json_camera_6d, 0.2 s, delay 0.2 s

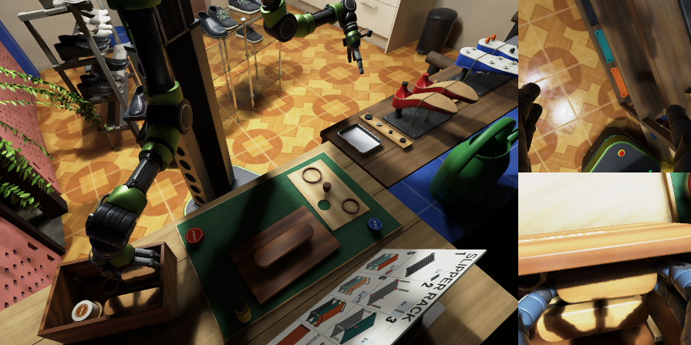R -321 264 745, 20 61 77, 96 -28 -4, 93, tips 0 -54 145, 12 56 147, -12 56 147. L 448 -498 1283, 35 70 62, 2 66 -75, 126, tips 0 75 145, 12 -74 147, -12 -74 147. Base. Camera 780, -8 -64 -76
{"right": {"position": [-0.321, 0.264, 0.745], "rotation": [-0.190, -0.742, 0.643, 0.960, -0.277, -0.036], "gripper": 0.093, "thumb": [0.000, -0.054, 0.145], "index": [0.012, 0.056, 0.147], "middle": [-0.012, 0.056, 0.147]}, "left": {"position": [0.448, -0.498, 1.283], "rotation": [0.935, -0.282, -0.216, 0.025, 0.659, -0.751], "gripper": 0.126, "thumb": [0.000, 0.075, 0.145], "index": [0.012, -0.074, 0.147], "middle": [-0.012, -0.074, 0.147]}, "base": [0.000, 0.000, 0.000]}

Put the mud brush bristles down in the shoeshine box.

{"right": {"position": [-0.321, 0.275, 0.755], "rotation": [-0.181, -0.740, 0.648, 0.961, -0.275, -0.044], "gripper": 0.078, "thumb": [0.000, -0.035, 0.145], "index": [0.012, 0.040, 0.148], "middle": [-0.012, 0.039, 0.148]}, "left": {"position": [0.449, -0.498, 1.283], "rotation": [0.935, -0.282, -0.216, 0.025, 0.660, -0.751], "gripper": 0.126, "thumb": [0.000, 0.075, 0.145], "index": [0.012, -0.074, 0.147], "middle": [-0.012, -0.074, 0.147]}, "base": [0.000, 0.000, 0.000]}
